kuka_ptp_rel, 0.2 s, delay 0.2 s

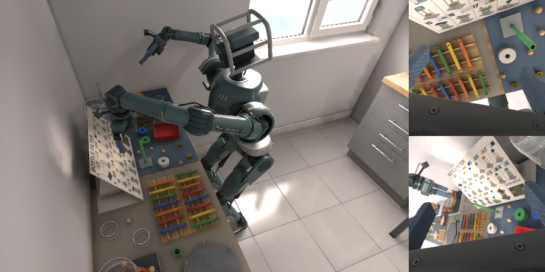R joints 77 113 -57 117 -27 47 -2, 383 -369 371, 71 64 -28, 31 -65 -70, 110. L joints 123 17 -115 66 -56 91 13, 541 109 269, 0 0 -100, -50 -87 0, 110. Torso joints 332. Base. Camera 496 884 979, -24 -68 -69, -95 32 2

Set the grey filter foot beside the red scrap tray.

R: PTP_REL {A1 -3.31, A2 -2.77, A3 2.43, A4 -2.69, A5 -4.59, A6 0.24, A7 1.07}
